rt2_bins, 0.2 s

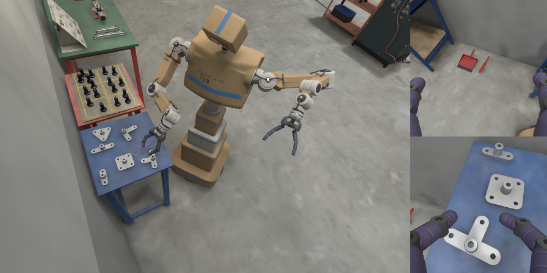R 578 -169 134, 66 -30 -68, -41 -91 0, 50, tips 0 -34 146, 0 33 146. L 369 455 368, 78 -8 -63, -15 -99 -7, 126, tips 0 75 146, 0 -74 147. Base. Camera 1044 258 1171, -56 -14 -82, -41 90 12

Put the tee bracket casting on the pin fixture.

0 126 130 118 128 128 129 153 128 128 128 128 128 128 128 128 128 128 128 128 0 128 128 128 128 128 128 128 128 128
